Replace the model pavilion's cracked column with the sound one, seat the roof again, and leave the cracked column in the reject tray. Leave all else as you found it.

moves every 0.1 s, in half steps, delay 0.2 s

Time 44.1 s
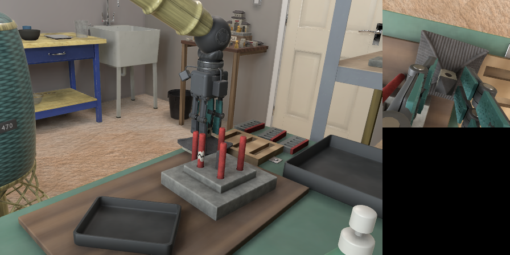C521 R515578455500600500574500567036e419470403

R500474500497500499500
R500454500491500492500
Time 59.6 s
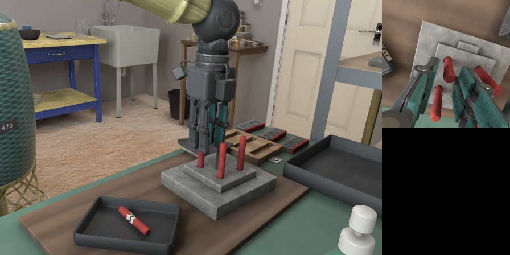C521 R513567408500600500575500567030e405472371

R500464500
R499462504
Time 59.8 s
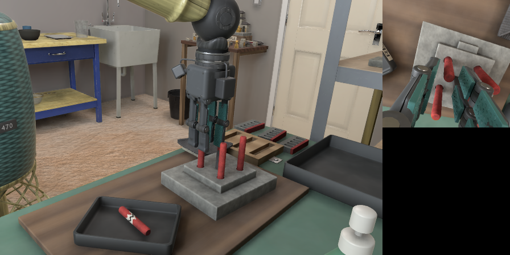C521 R513564408500600500575500567030e404471371

R501458523e496488514
R502456546500500500510e502486525
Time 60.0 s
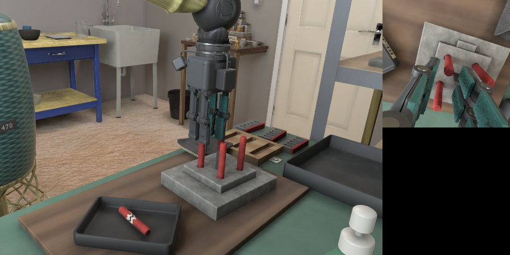C521 R512560408500600500575500567030e403469372

R504474577e513486540
R505498599e525490553
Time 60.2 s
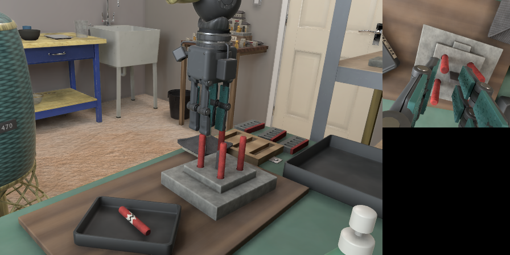C521 R513556413500600500575500567031e403468374

R506518609e532496559
R504522610e532500561
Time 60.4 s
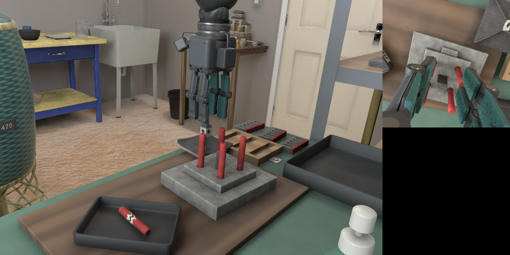C521 R513555423500600500575500567040e405467380

R503522608e533502563
R503524606e532504561
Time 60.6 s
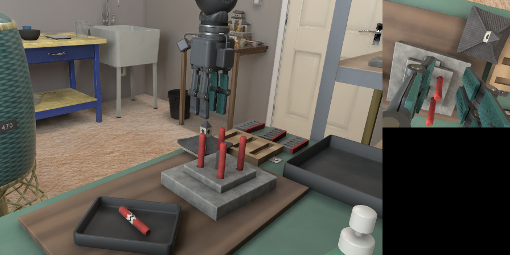C521 R514557435500600500575500567040e409467387

R504532589e531508551
R502540565e527512538
